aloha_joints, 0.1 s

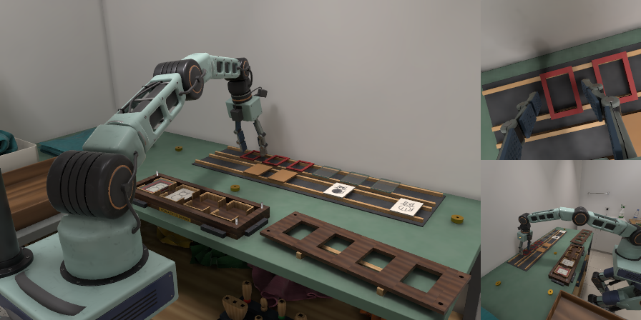R joints -21 67 -8 33 3 65 18, 766 221 44, 27 0 -96, 0 -100 0, 70. Torso joints 258. Base. Camera -336 -601 512, 73 58 -35, 61 -79 -3
[-0.363, 1.175, -0.140, 0.574, 0.046, 1.133, 0.312, 0.51, 0.258, 0.000, 0.000, 0.000]

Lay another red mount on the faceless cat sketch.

[-0.364, 1.179, -0.140, 0.585, 0.045, 1.117, 0.312, 0.51, 0.258, 0.000, 0.000, 0.000]
